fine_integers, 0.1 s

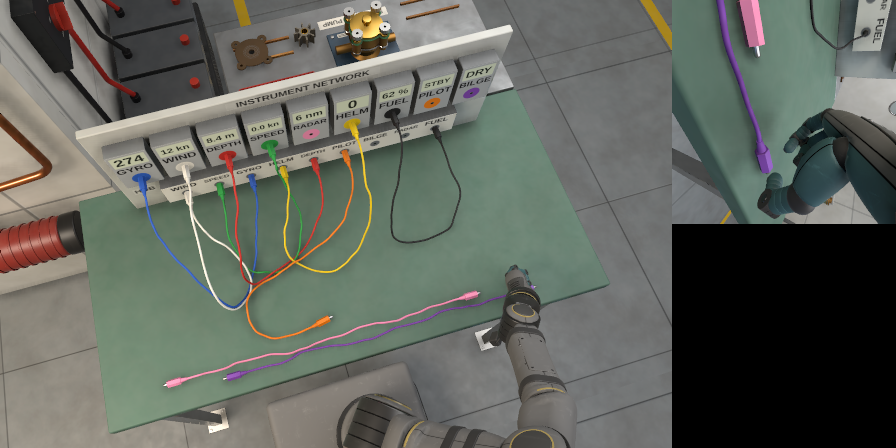R 243 -407 24, -11 -64 -76, 99 -3 -11, 16, tips 14 19 91, 14 59 91, 6 36 62. Base. Camera 67 66 1181, 35 -10 -93, -29 -96 -1
24325,-40750,2439,18485,18667,-7896,1602,1384,1924,9054,1414,5927,9123,556,3644,6204,0,0,0

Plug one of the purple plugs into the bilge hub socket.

24406,-41233,1000,18476,18664,-7906,1181,1447,2133,9050,1462,5440,9123,557,3646,6215,3,-20,0
